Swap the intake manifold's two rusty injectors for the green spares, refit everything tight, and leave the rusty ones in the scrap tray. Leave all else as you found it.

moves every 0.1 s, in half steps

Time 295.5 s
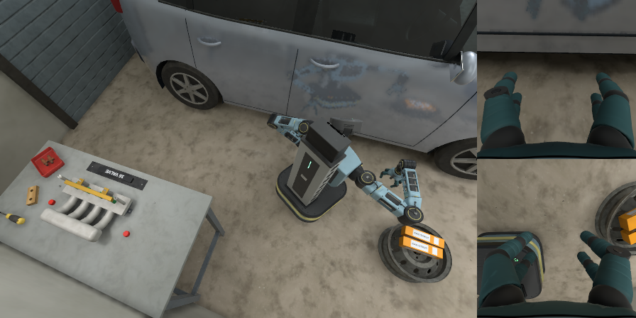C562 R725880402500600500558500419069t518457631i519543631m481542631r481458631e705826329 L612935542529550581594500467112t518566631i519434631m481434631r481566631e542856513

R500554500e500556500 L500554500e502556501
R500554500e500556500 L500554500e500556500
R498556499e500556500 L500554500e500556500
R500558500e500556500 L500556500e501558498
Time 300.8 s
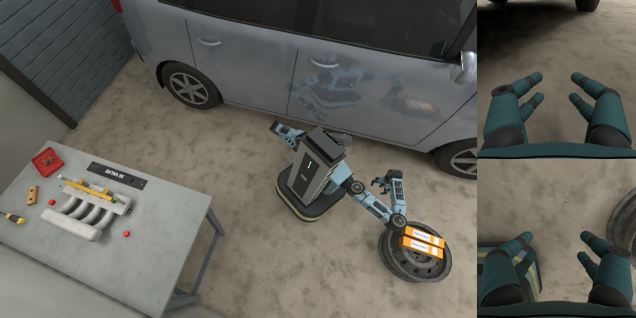C562 R725914402500600500558500419069t518457631i519543631m481542631r481458631e705861329 L646971519593536509510500401041t518529631i519472631m481471631r481529631e549890522

L519502474502522489500
L510500485501512494500
hold
L501500498
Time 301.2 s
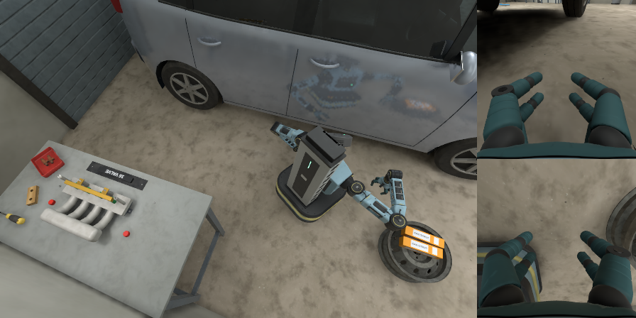C562 R725914402500600500558500419069t518457631i519543631m481542631r481458631e705861329 L648971517594533503503501400041t518529631i519472631m481471631r481529631e551892522

hold
hold
hold
hold
L499498502
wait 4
R500496500 L500496500
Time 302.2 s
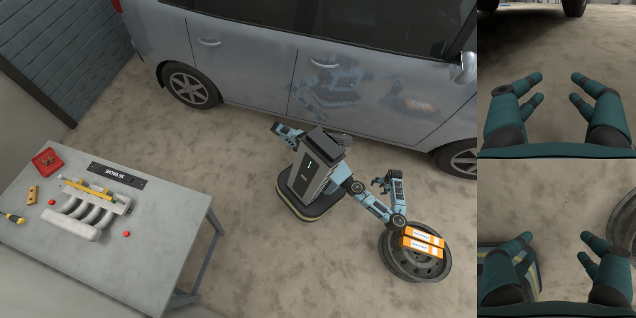C562 R725914402500600500558500419069t518457631i519543631m481542631r481458631e705861329 L648971517594533503503501400041t518529631i519472631m481471631r481529631e551892523

R500490500e500490500 L500490500e502490501
R500482500e500482500 L500482500e502482501
R498474499e500472500 L500474500e500474500
R498466499e500466500 L500466500e500466500
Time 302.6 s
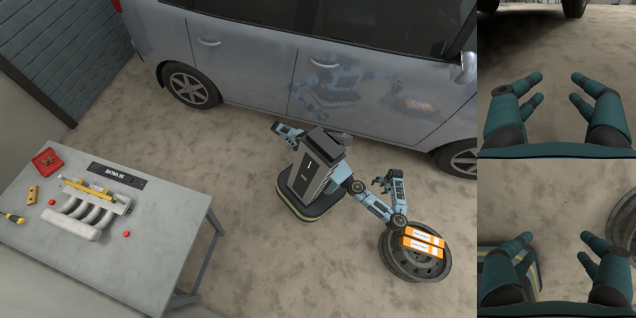C562 R725911402500600500558500419069t518457631i519543631m481542631r481458631e705859329 L648969517594533503503501400041t518529631i519472631m481471631r481529631e551890523

R498458499e500458500 L500458500e500458500
R500450500e500452500 L500450500e500450500
R500442500e500448500 L500442500e499444502
R500436500e502446501 L500436500e498438503
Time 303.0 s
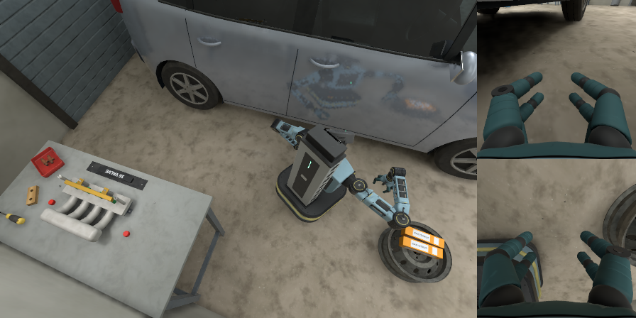C562 R725903402500600500558500419069t518457631i519543631m481542631r481458631e705852329 L648961517594533503503501400041t518529631i519472631m481471631r481529631e551882523

R500436500e500446500 L500436500e498440503
R498442499e500446500 L500442500e499444502
R498444499e500448500 L500444500e500446500
R498450499e500448500 L500448500e500450500
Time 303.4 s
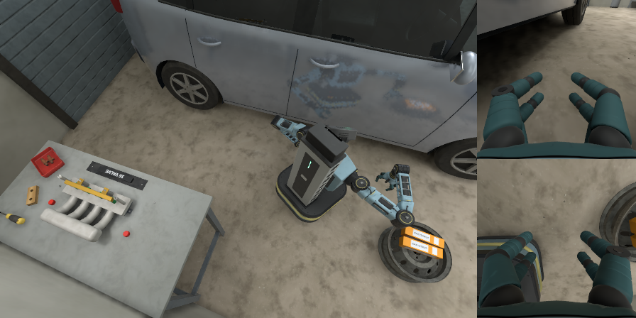C562 R725893402500600500558500419069t518457631i519543631m481542631r481458631e705842329 L648951517594533503503501400041t518529631i519472631m481471631r481529631e550872523

R500448500e500448500 L500448500e500450500
R500448500e500448500 L500448500e500448500
R500448500e500448500 L500448500e500450500
R500450500e500450500 L500450500e501450498
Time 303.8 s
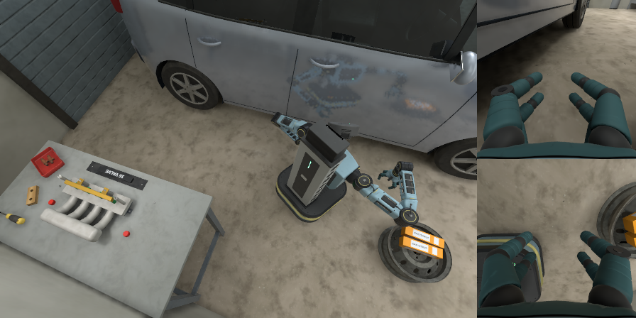C562 R725884402500600500558500419069t518457631i519543631m481542631r481458631e706834329 L648942517594533503503501400041t518529631i519472631m481471631r481529631e550863523

R498448499e500450500 L500448500e500448500
R498448499e500448500 L500448500e500448500
R498448499e500448500 L500448500e500448500
R500450500e500448500 L500450500e500450500
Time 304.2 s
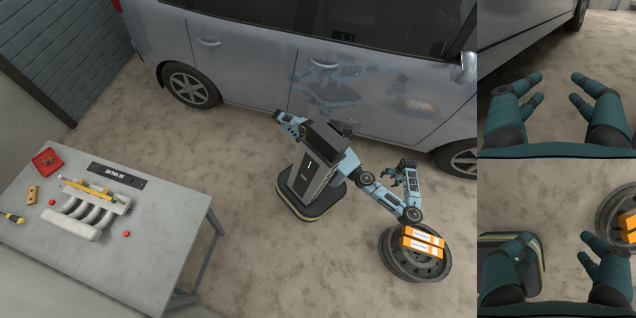C562 R725876402500600500558500419069t518457631i519543631m481542631r481458631e705825329 L648933517594533503503501400041t518529631i519472631m481471631r481529631e550854523

R500448500e500448500 L500450500e500450500
R500448500e500448500 L498448499e500448500
R498444499e500448500 L498444499e500446500
R498444499e500448500 L498444499e500446500
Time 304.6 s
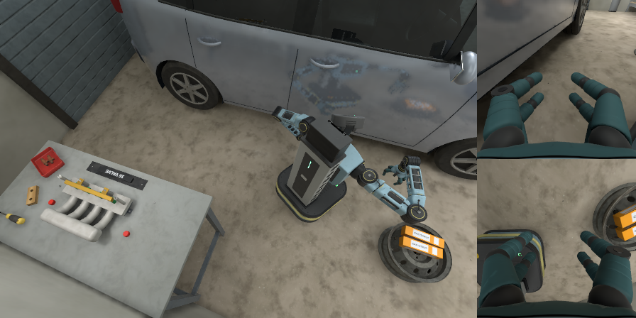C562 R725867402500600500558500419069t518457631i519543631m481542631r481458631e706816329 L648925517594533503503501400041t518529631i519472631m481471631r481529631e550846523

R498446499e500448500 L500446500e500446500
R500448500e500448500 L500448500e500448500
R500448500e500448500 L500448500e500448500
R500448500e500448500 L500448500e500448500
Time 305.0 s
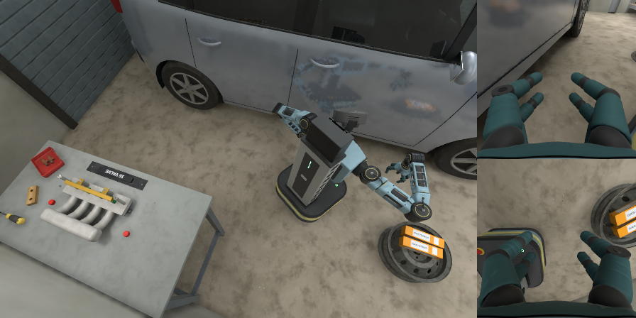C562 R725858402500600500558500419069t518457631i519543631m481542631r481458631e706808329 L648916517594533503503501400041t518529631i519472631m481471631r481529631e550837523

R498448499e500448500 L500448500e500450500
R498450499e500448500 L500450500e500450500
R498448499e500448500 L498446499e498448499
R498448499e500448500 L498448499e500448500
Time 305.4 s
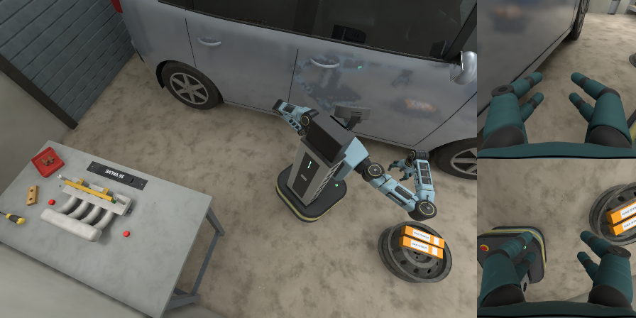C562 R725850402500600500558500419069t518457631i519543631m481542631r481458631e706799329 L648907517594533503503501400041t518529631i519472631m481471631r481529631e550828523

R500446500e500448500 L498446499e500446500
R500448500e500448500 L500448500e500448500
R500446500e500448500 L500448500e500448500
R498448499e500448500 L500448500e500448500
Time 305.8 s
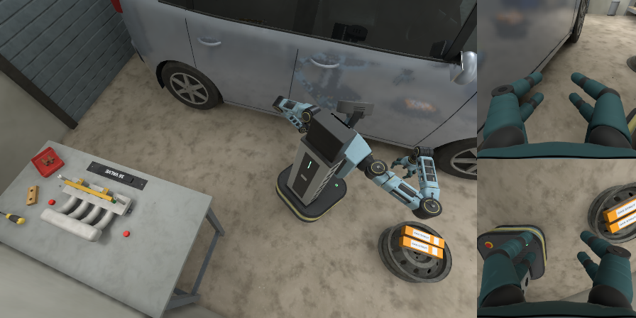C562 R725841402500600500558500419069t518457631i519543631m481542631r481458631e706790329 L648898517594533503503501400041t518529631i519472631m481471631r481529631e550820523

R498448499e500448500 L500448500e500448500
R498448499e500448500 L500448500e500448500
R498448499e500448500 L498448499e500448500
R498448499e500448500 L498446499e498448499
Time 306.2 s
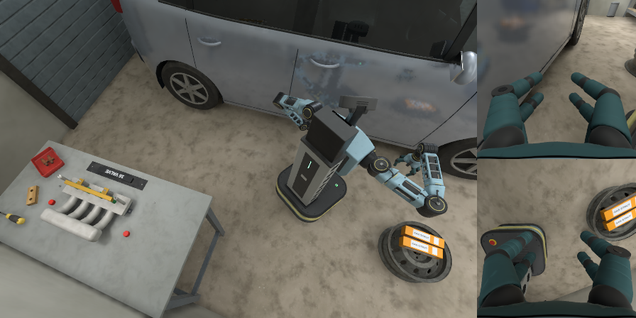C562 R725832402500600500558500419069t518457631i519543631m481542631r481458631e706781329 L648890517594533503503501400041t518529631i519472631m481471631r481529631e551811523

R498446499e500448500 L498446499e498446499
R498446499e500448500 L500446500e500448500
R500446500e500448500 L500446500e500448500
R500448500e500448500 L500448500e500448500
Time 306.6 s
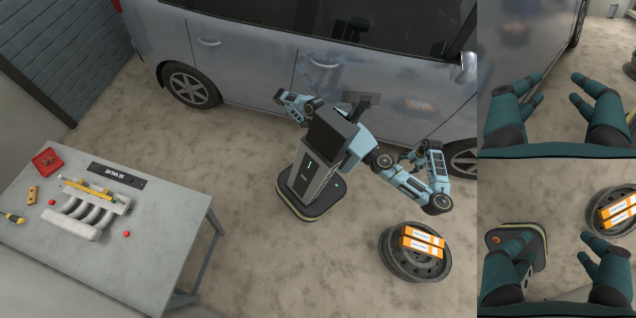C562 R725823402500600500558500419069t518457631i519543631m481542631r481458631e706773329 L648881517594533503503501400041t518529631i519472631m481471631r481529631e550802523

R500452500e500448500 L500452500e501450498
R498456499e498448499 L500458500e502456497
R498464499e498454499 L498464499e502462497
R498472499e498466499 L498472499e501472498
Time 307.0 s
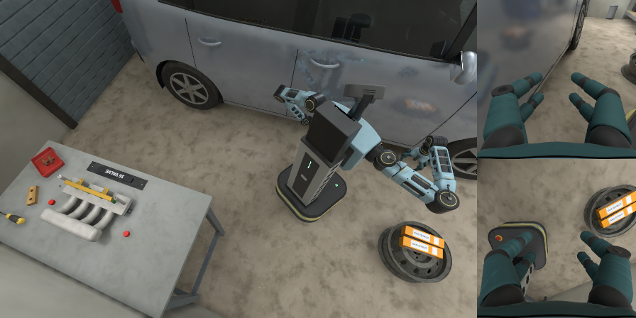C562 R725816402500600500558500419069t518457631i519543631m481542631r481458631e705764329 L648873517594533503503501400041t518529631i519472631m481471631r481529631e551794523

R498482499e500480500 L498482499e500482500
L500490500e500490500
Le500496500
hold
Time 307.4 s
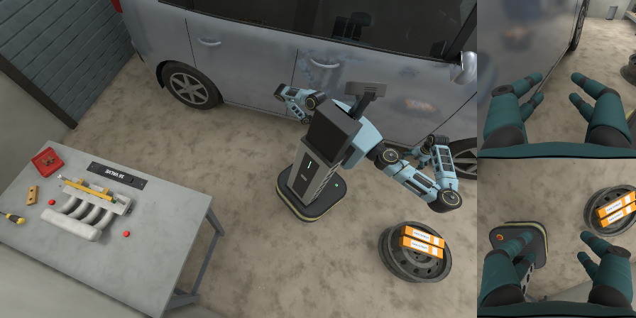C562 R725814402500600500558500419069t518457631i519543631m481542631r481458631e705761329 L648871517594533503503501400041t518529631i519472631m481471631r481529631e551792523

hold
hold
R500492500 L498492499
R500482500e500486500 L498482499e500482500
R498470499e500472500 L498470499e500470500
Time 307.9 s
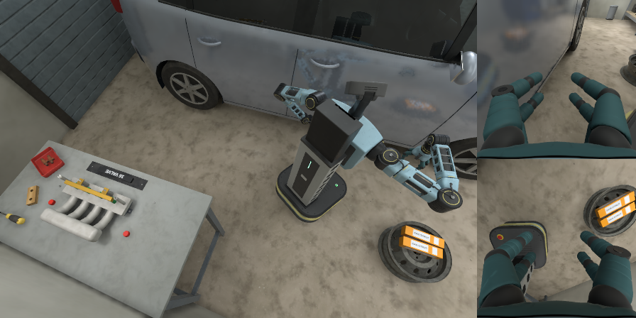C562 R725812402500600500558500419069t518457631i519543631m481542631r481458631e706761329 L648870517594533503503501400041t518529631i519472631m481471631r481529631e551791523

R498456499e500456500 L498458499e501458498
R498446499e500448500 L500446500e500448500
R498436499e500444500 L500436500e498438503
R498432499e500444500 L500432500e497434505
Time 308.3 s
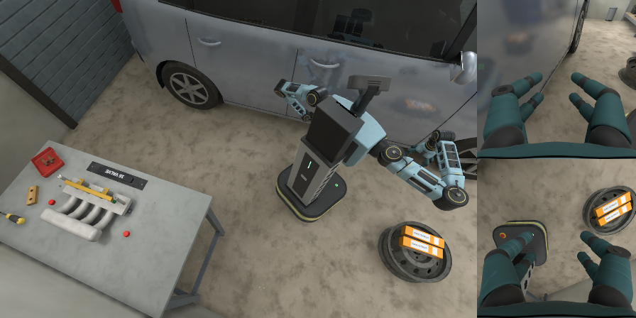C562 R725803402500600500558500419069t518457631i519543631m481542631r481458631e705753329 L648861517594533503503501400041t518529631i519472631m481471631r481529631e551783523

R498436499e500446500 L498436499e498438503
R498444499e500446500 L498444499e500446500
R498444499e500446500 L498444499e500446500
R498446499e500446500 L500446500e500448500
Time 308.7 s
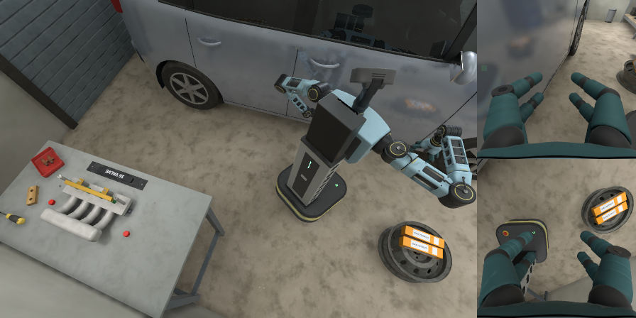C562 R725793402500600500558500419069t518457631i519543631m481542631r481458631e705744329 L648851517594533503503501400041t518529631i519472631m481471631r481529631e550773523

R498448499e500448500 L500448500e500448500
R498448499e500448500 L498448499e500448500
R500448500e500448500 L498448499e500448500
R500446500e500448500 L498446499e500446500
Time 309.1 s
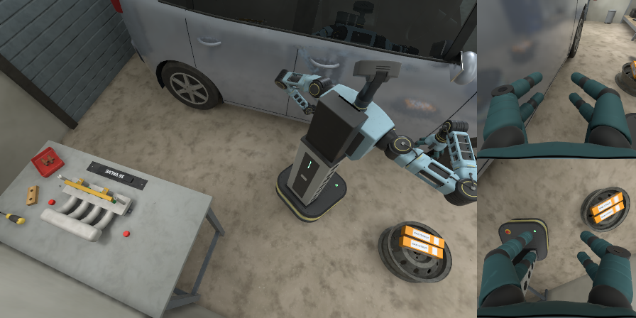C562 R725784402500600500558500419069t518457631i519543631m481542631r481458631e706735329 L648842517594533503503501400041t518529631i519472631m481471631r481529631e550764523

R498448499e500448500 L498448499e500448500
R498446499e500448500 L500446500e500448500
R498446499e500448500 L500446500e500448500
R498446499e500448500 L498446499e500448500
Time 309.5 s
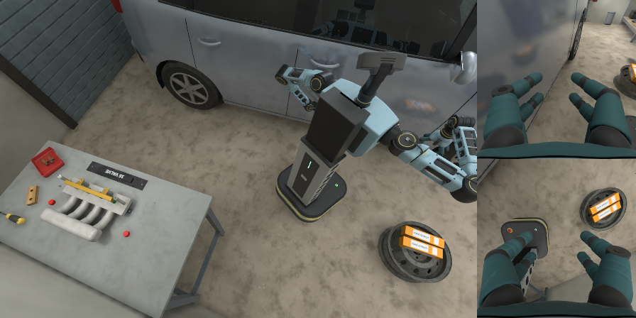C562 R725775402500600500558500419069t518457631i519543631m481542631r481458631e706726329 L648833517594533503503501400041t518529631i519472631m481471631r481529631e550755523

R498448499e500448500 L498448499e500448500
R498448499e500448500 L498448499e500448500
R498450499e500448500 L500450500e501450498
R499446497e500446500 L498446499e500448500
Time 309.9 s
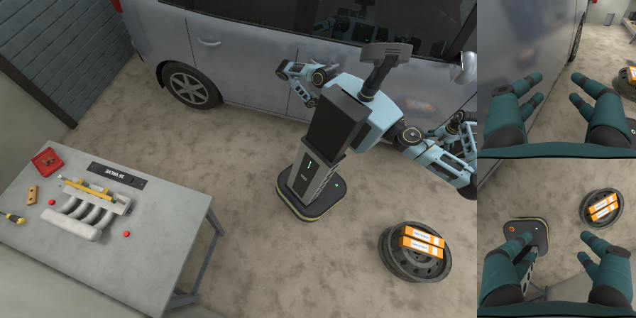C562 R725767402500600500558500419069t518457631i519543631m481542631r481458631e706717329 L648825517594533503503501400041t518529631i519472631m481471631r481529631e550747523

R499446497e500446500 L498446499e500448500
R498452499e500448500 L498452499e501452498
R498464499e500452500 L498462499e503462495
R498476499e500466500 L500476500e502474497
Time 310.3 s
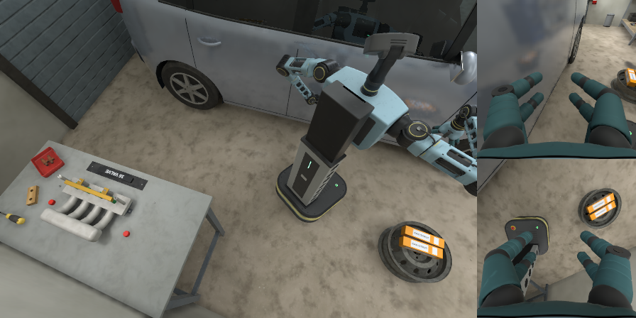C562 R725759402500600500558500419069t518457631i519543631m481542631r481458631e705709329 L648817517594533503503501400041t518529631i519472631m481471631r481529631e551739523

Le501486498
hold
hold
hold
L498498499 B499500498
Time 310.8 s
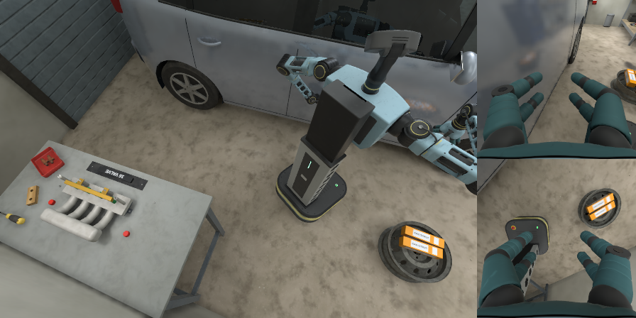C562 R725759402500600500558500419069t518457631i519543631m481542631r481458631e705706329 L648816517594533503503501400041t518529631i519472631m481471631r481529631e551737523

B493501493
B485503485
B477506476
B469508468
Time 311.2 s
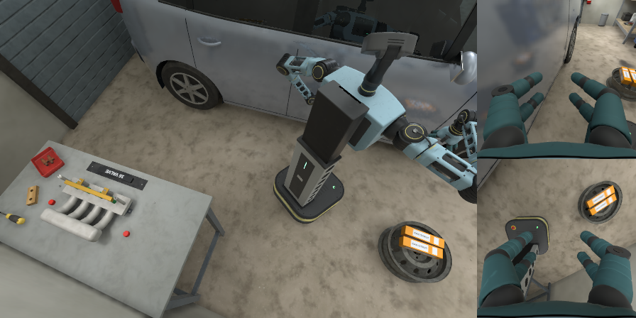C562 R717759393500600500554500416069t518457631i519543631m481542631r481458631e696707322 L647816512594533497497501400041t518529631i519472631m481471631r481529631e550737523

B461509461
R497498501 B455511454
B450513447
B444515442
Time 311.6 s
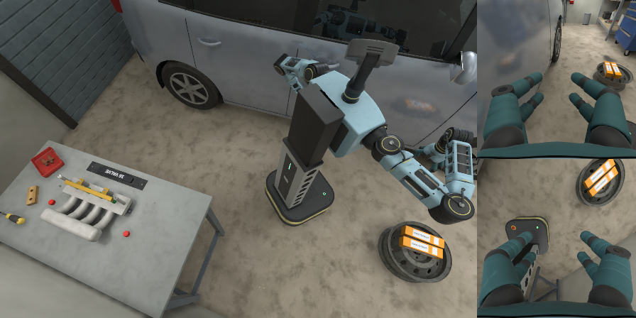C562 R693759370500600500541500409069t518457631i519543631m481542631r481458631e664706305 L641816498593533484483501402041t518529631i519472631m481471631r481529631e547737523

B440516438
B437518434
B434519431
B432519429
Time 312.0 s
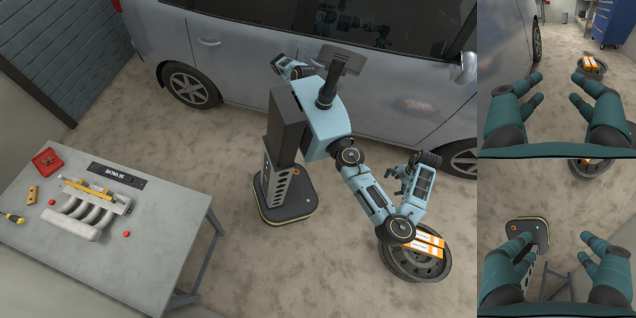C562 R654759346500600500522500402069t518457631i519543631m481542631r481458631e614706287 L628816482588533465463501407041t518529631i519472631m481471631r481529631e542737525

B432519429
B433519430
B435518431
B437517433
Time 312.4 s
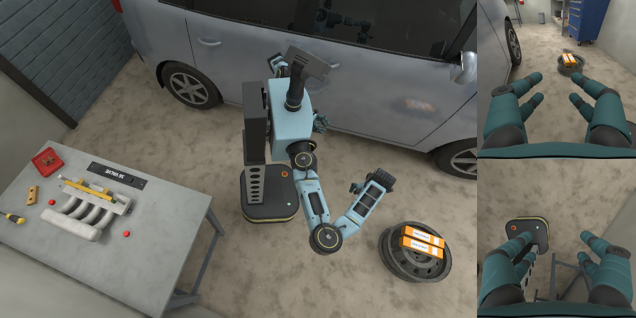C562 R609759329500600500500500400069t518457631i519543631m481542631r481458631e558706280 L613816467579533448444501417041t518529631i519472631m481471631r481529631e537737528

B440516437
B444515442
B450513448
B456511454
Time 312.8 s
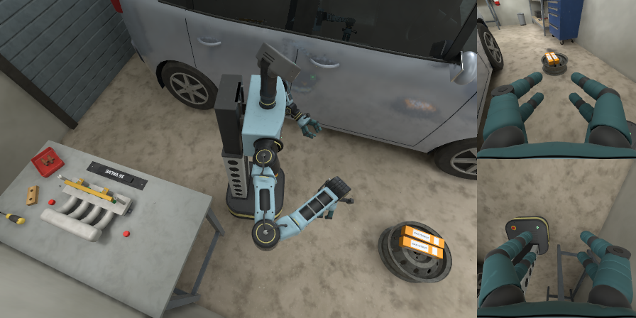C562 R571758322500600500484500401069t518457631i519543631m481542631r481458631e510706284 L598816458569532435431501428041t518529631i519472631m481471631r481529631e534737530

B462509461
B469508468
B477506476
B485503484
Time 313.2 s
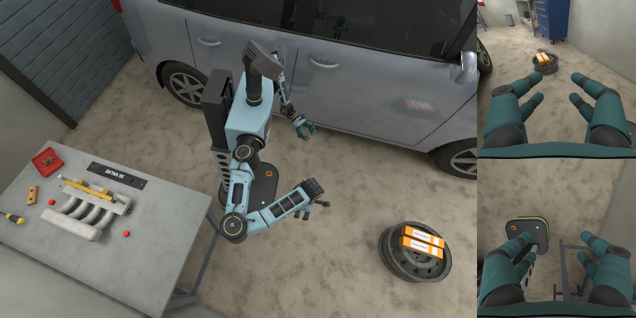C562 R551758322500600500475500403069t518457631i519543631m481542631r481458631e484706289 L590816454563532429425501434041t518529631i519472631m481471631r481529631e533737533

B493501493
B496500495
B491499491
B482497483
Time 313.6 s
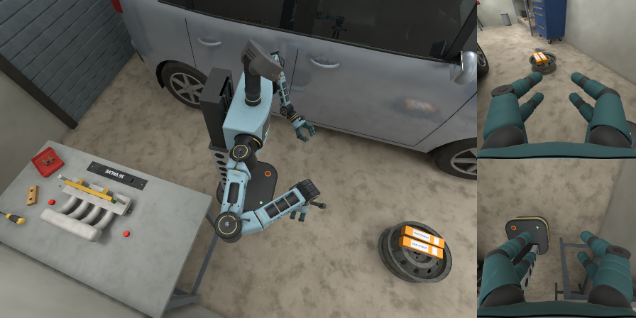C562 R547759321499600500472500404069t518457631i519543631m481542631r481458631e477706290 L589817452560533427423500436041t518529631i519472631m481471631r481529631e532737532

B473496474
B465496466
B458496460
B452495454
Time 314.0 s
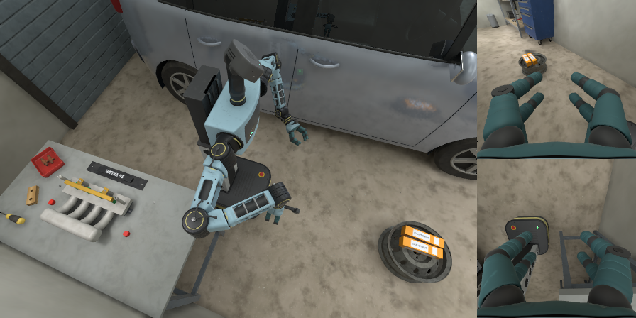C562 R519759318500600500462500407069t518457631i519543631m481542631r481458631e450706294 L575816444552533421417501445041t518529631i519472631m481471631r481529631e529737530

B446494447
B441494442
B436494438
B433494435
